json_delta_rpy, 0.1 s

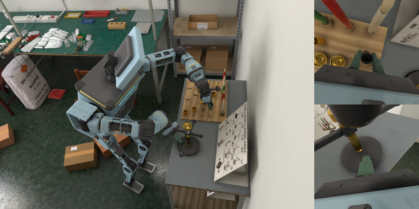R 464 45 32, 79 -24 -56, -29 -96 0, 0. L 546 364 90, 28 8 -96, 28 -96 1, 29. Base. Camera 950 -772 1445, -41 54 -73, 86 49 -12

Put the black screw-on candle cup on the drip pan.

{"right": {"position": {"x": 0.2, "y": 0.1, "z": -3.1}}, "left": {"position": {"x": -1.5, "y": -16.4, "z": 17.2}, "rotation": {"roll": 0.0, "pitch": -0.1, "yaw": -0.9}, "grip": 0.13}}
